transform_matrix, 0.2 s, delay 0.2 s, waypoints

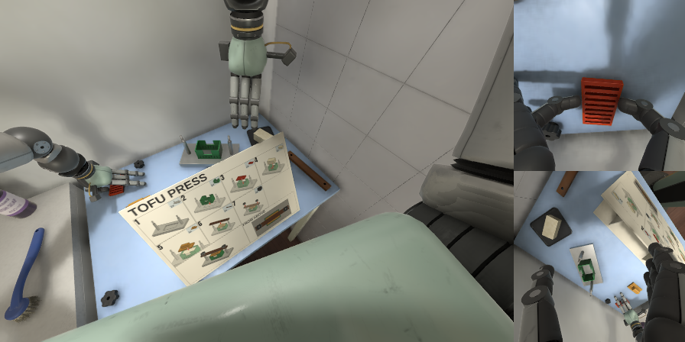R 501 -131 342, -1 0 -100, -89 45 0, 126, tips 0 -75 145, 23 74 147, 0 74 147, -23 74 147. L 616 398 8, 17 0 -98, -3 100 -1, 46, tips 0 33 129, 23 -103 129, 0 -31 131, -23 -100 131. Base. Camera 123 -21 607, 54 -18 -82, -32 -95 0
right matrix: -0.455 -0.891 -0.005 0.501 -0.891 0.455 0.001 -0.131 0.002 0.005 -1.000 0.342; gripper: 0.126; thumb: 0.000 -0.075 0.145; index: 0.023 0.074 0.147; middle: 0.000 0.074 0.147; ring: -0.023 0.074 0.147
left matrix: -0.984 -0.029 0.174 0.616 -0.030 1.000 -0.001 0.398 -0.173 -0.007 -0.985 0.008; gripper: 0.046; thumb: 0.000 0.033 0.129; index: 0.023 -0.103 0.129; middle: 0.000 -0.031 0.131; ring: -0.023 -0.100 0.131
base: 0.000 0.000 0.000

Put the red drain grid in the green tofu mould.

right matrix: -0.459 -0.889 -0.009 0.501 -0.889 0.459 -0.001 -0.131 0.005 0.007 -1.000 0.342
left matrix: -0.984 -0.029 0.176 0.616 -0.030 1.000 0.000 0.398 -0.176 -0.005 -0.984 0.007; gripper: 0.027; thumb: 0.000 0.025 0.127; index: 0.023 -0.097 0.134; middle: 0.000 -0.019 0.127; ring: -0.023 -0.097 0.133
